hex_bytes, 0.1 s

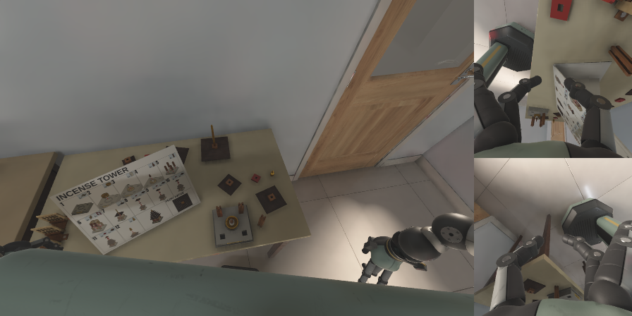R 438 736 99, -1 100 0, -37 0 -93, 30, tips 0 -25 145, 23 101 131, 0 23 146, -23 100 131. L -591 710 95, 30 95 13, -39 0 92, 37, tips 0 28 145, 23 -102 129, 0 -27 147, -23 -103 129. Base. Camera 849, 0 82 57, 100 0 0

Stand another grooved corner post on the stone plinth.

800800800800800800C4A8008008008008008008008008008008008008769427C87CE7C1771B57800800800800800800800800800800800800800800800
